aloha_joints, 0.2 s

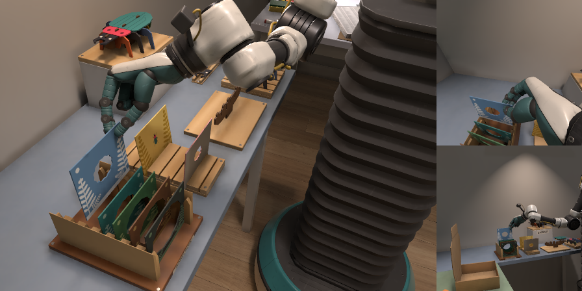R joints 12 14 95 -28 -70 102, 538 -420 187, 65 -3 -76, 5 -99 9, 0, tips 15 40 124, 24 52 125, 6 52 125, -10 43 56, -22 42 51. Torso joints 444. Base. Camera 866 -88 540, -68 -32 -65, -46 89 4
[0.215, 0.247, 1.658, -0.494, -1.215, 1.775, 0.00, 0.015, 0.040, 0.124, 0.024, 0.052, 0.125, 0.006, 0.052, 0.125, -0.010, 0.043, 0.056, -0.022, 0.042, 0.051, 0.444, 0.000, 0.000, 0.000]

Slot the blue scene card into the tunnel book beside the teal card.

[0.212, 0.236, 1.647, -0.529, -1.204, 1.786, 0.00, 0.017, 0.055, 0.118, 0.022, 0.046, 0.122, 0.006, 0.046, 0.122, -0.010, 0.043, 0.056, -0.022, 0.042, 0.051, 0.444, 0.000, 0.000, 0.000]
